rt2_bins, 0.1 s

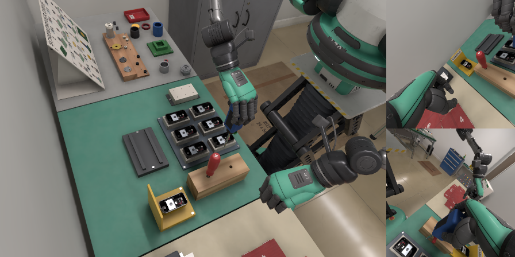R 396 8 1042, -2 12 -99, -17 98 12, 36, tips 16 20 124, 21 71 126, 4 71 125, -13 67 122, -28 67 109. L 441 238 1010, 0 1 -100, -96 26 0, 4, tips 15 -33 124, 16 -60 125, 7 -44 74, -10 -40 66, -22 -39 60. Base. Camera 775 337 1584, -35 -49 -80, -89 45 11

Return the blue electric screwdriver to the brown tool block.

0 131 140 130 129 128 123 199 128 128 128 128 128 128 128 128 128 128 128 128 128 128 128 128 128 128 128 128 128 244 128 128 128 128 128 128 128 128 128 128 128 128 128 128 128 128 128 128
